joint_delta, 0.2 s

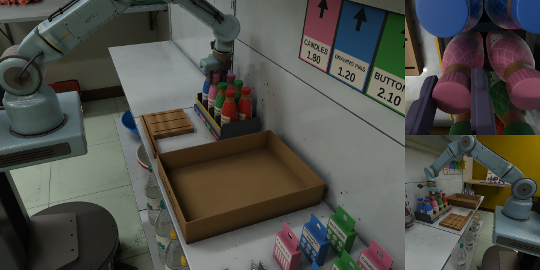R joints 5 53 10 76 -12 63 62, 679 42 168, -3 21 -98, 99 14 1, 31. Torso joints 434. Camera 232 -980 641, 29 79 -54, 94 -35 -1

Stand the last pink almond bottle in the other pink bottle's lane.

R499506498500503494500491
